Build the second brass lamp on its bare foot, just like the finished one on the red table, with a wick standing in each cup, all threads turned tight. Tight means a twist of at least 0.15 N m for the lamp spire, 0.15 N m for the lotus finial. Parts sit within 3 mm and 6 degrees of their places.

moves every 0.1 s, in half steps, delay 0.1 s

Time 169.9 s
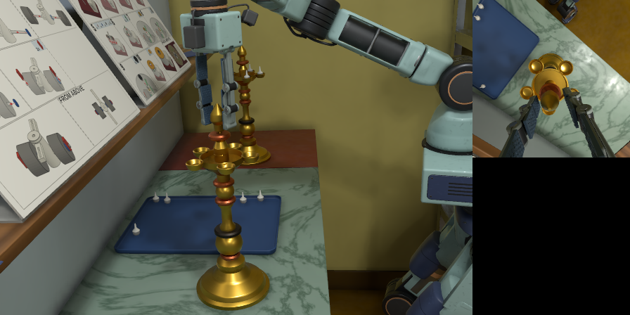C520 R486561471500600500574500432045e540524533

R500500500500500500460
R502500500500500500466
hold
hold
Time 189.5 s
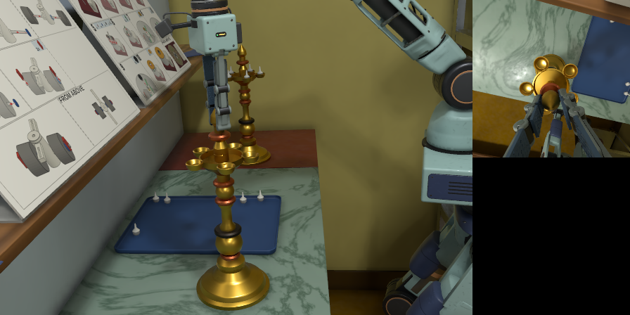C520 R487561472501600501483499599029e557500523

R496500492498604502500
R496500492498604502500
R496500492498606502500
R496500494498608502500e510490488
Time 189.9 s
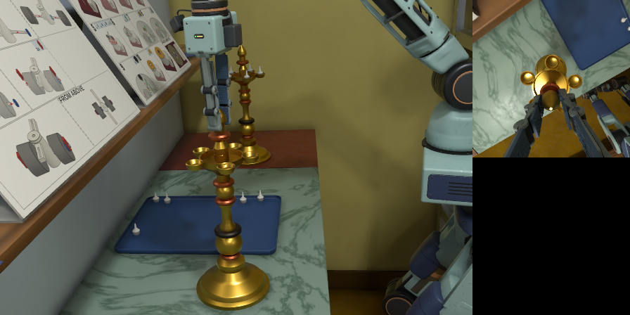C520 R487561472501600501558499581029e559498519

R496500494498606502500
R498500494498606502500
R498500494498606502500
R498500494498606502500
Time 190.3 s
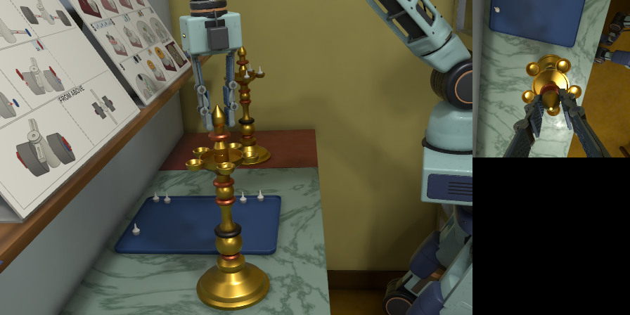C520 R486562472501600501599499515029e561496516

R500500494498608502500e512492490
R500500494500604502500
R500500494500604502500
R502500494500574502500
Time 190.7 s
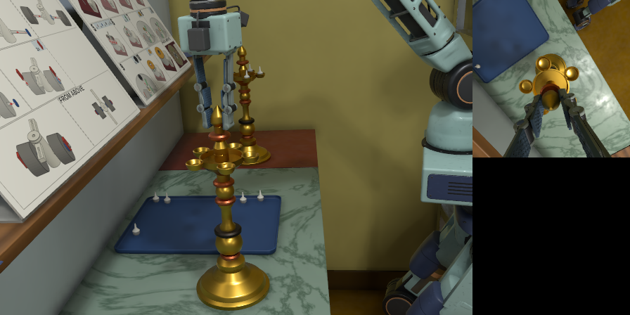C520 R486562472501600500579499439029e563495513

R502500494500532502500
hold
hold
R502500494500498500511
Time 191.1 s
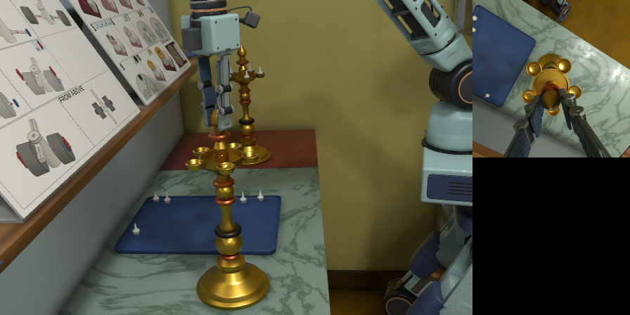C520 R486562472500600500562500422029e564494513

hold
R502500494
hold
R500500502502486502500
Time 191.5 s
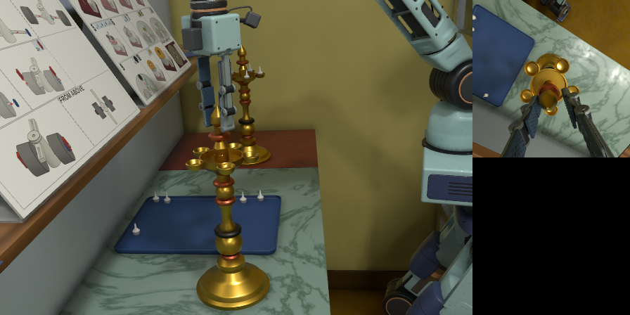C520 R486561471500600500563500422040e564495513

R500500500502446502500
R500500500500412500500
R498500502500396500500e486508520
R498500502500392500500
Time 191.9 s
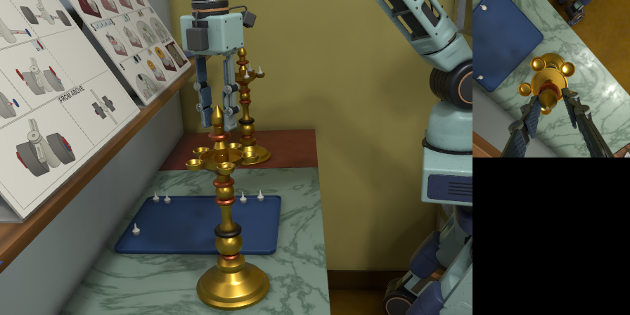C520 R486562471500600500591500459040e563495515

R500500500502394500500
R500500500502394500500
R500500500500394500500
R500500502500392500500e488510520
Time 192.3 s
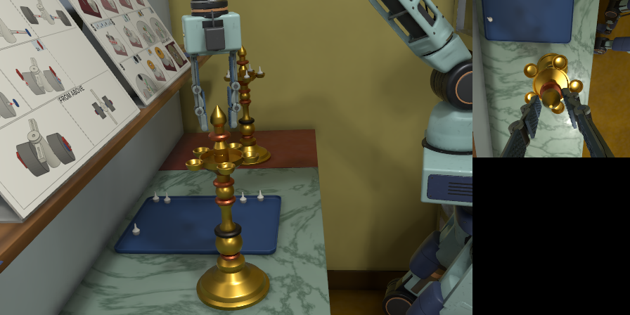C520 R486561471500600500593500537040e561497518

R500500500502394500500
R500500500502394500500
R500500500500392500500
R502500500500392500500e486510520
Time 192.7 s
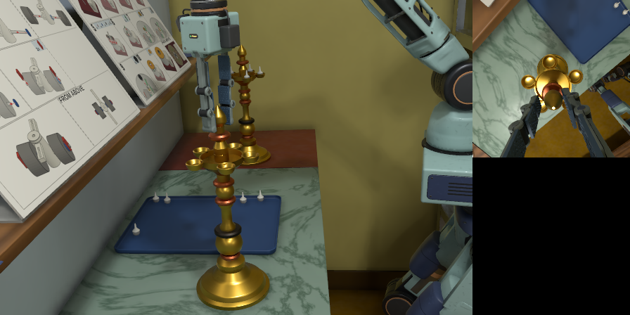C520 R486561471500600500538500593040e558499521

R500502500502396500500
R498502500502394500500
R500500500500394500500
R500498500500394500500e486516516
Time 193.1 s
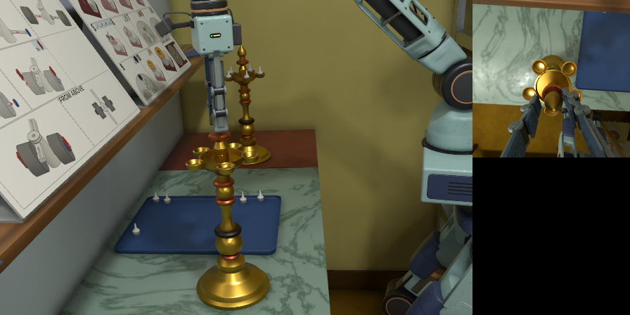C520 R486562471500600500461500592040e556501525

R500500500500394500500
R498502500502392500500
R500500500502392502500e486516514
R502500500500392502500
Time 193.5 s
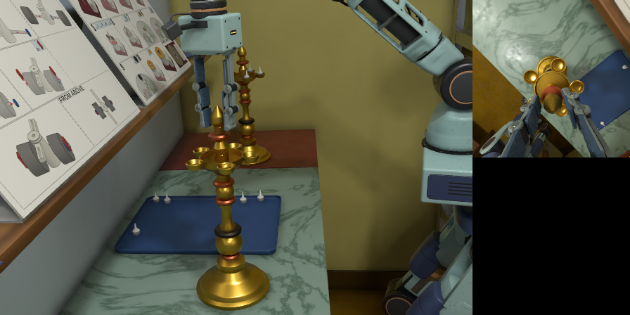C520 R486562471500600500407500536040e552505528

R500500502500392500500
R500500502502394500500
R500500500502394500500e484520508
R500500500500394500500
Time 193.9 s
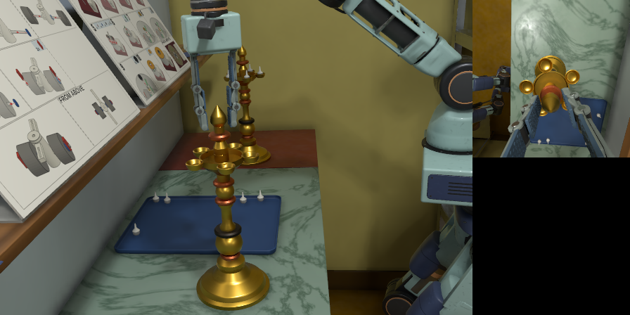C520 R486561471500600500410500457040e550508530

R500502500500394500500
R500500500502392502500
R500500500502394502500e486520506
R500500500500394500500
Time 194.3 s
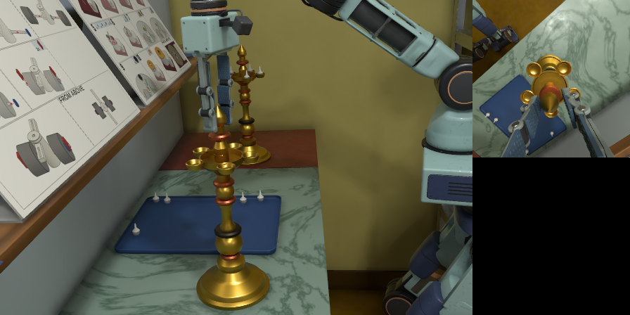C520 R486561471500600500468500405040e547512532

R498502500500394500500
R500500500502398500500e488518504
R502500500502414500500
R500502500500428500500
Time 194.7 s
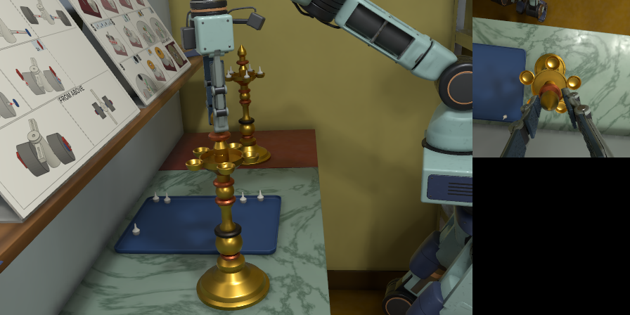C520 R486561471500600500542500409040e544516533

R500502500500438500500e484530506
R500500500500460500500e480536504
R498500500500486500500
R500500500500498500500
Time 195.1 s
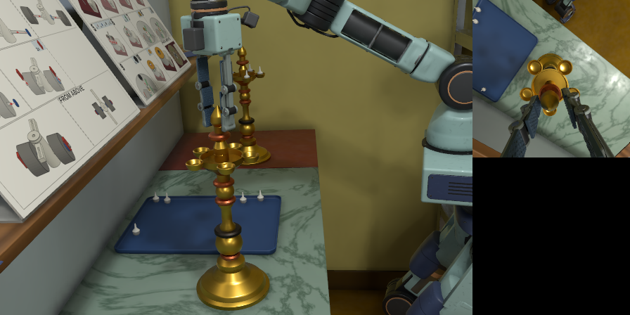C520 R486562471500600500572500431040e541521534

hold
R500500500500500500460
hold
hold
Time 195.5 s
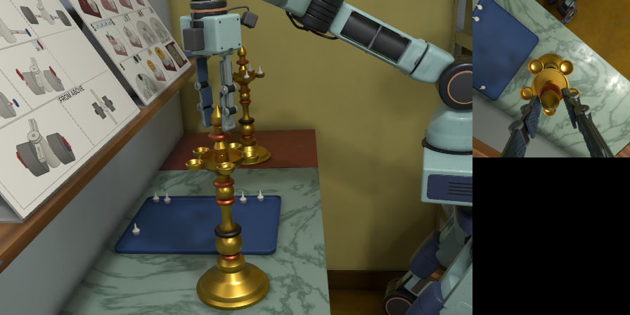C520 R486562471500600500573500431035e541521534

hold
hold
hold
R502500498500504500500
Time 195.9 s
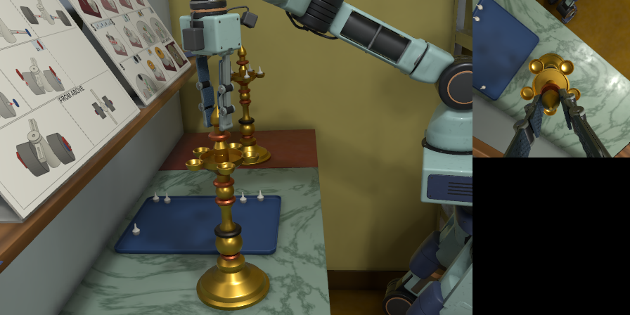C520 R486562471500600500572500431029e541520534

R502500498500536500500
R502500498500576500500
R502500498500600500500
R502500498498608500500
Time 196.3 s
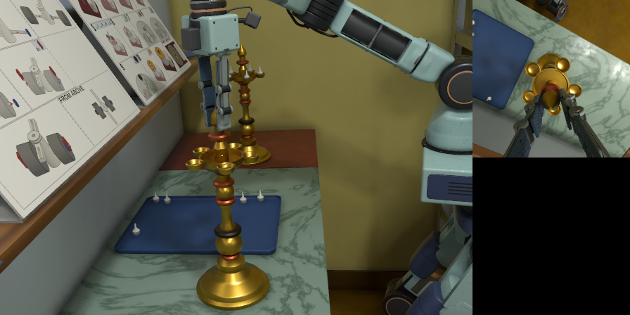C520 R486562472500600500543500410029e543518533

R502500496498608500500
R502500496498604498500
R502500494498608498500
R502500494498606500500
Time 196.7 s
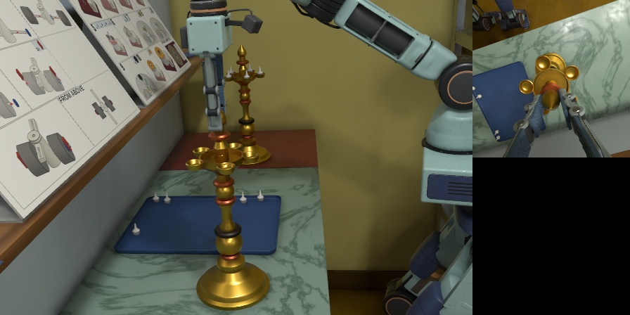C520 R486562472500600501465501406029e546513532

R502500492498606500500
R502500492498606500500e512484496
R502500490496606500500e510486496
R502500490496608500500e514484494
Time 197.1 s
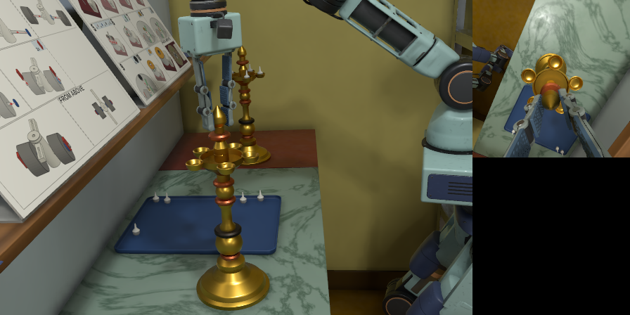C520 R486562473500600501409501459029e549509531

R500498490498606502500e514482490
R500498488498604502500
R498498488498604502500
R498498488498606502500
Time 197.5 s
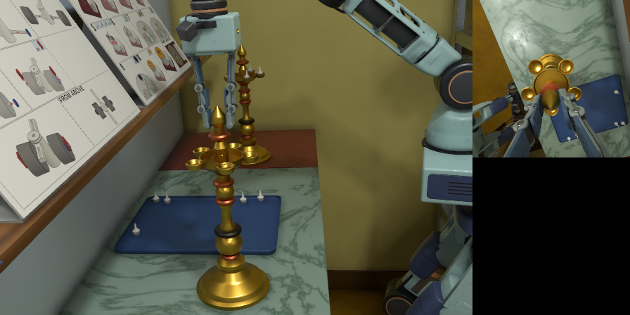C520 R487562473501600501406500535029e552505528

R498498490498608502500e514484488
R496500490498608502500e512486490
R496498490498608502500e514486486
R496498490498608502500e514486486
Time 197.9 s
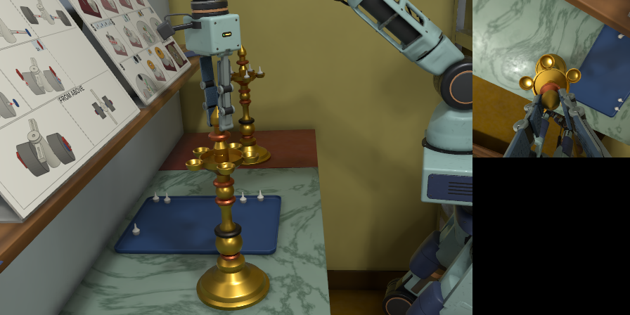C520 R487562472501600501460500592029e555502526

R494498490498608502500
R494500492498604502500
R494500492498604502500
R494498492498606502500
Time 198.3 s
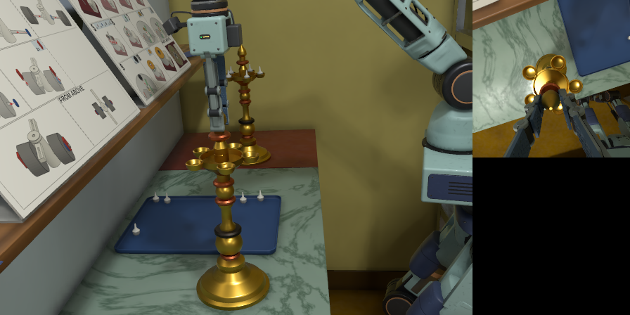C520 R487562472501600501537499593029e557499522

R496500494498608502500e512490488
R496500494498608502500
R496500494498608502500
R498500496498608502500
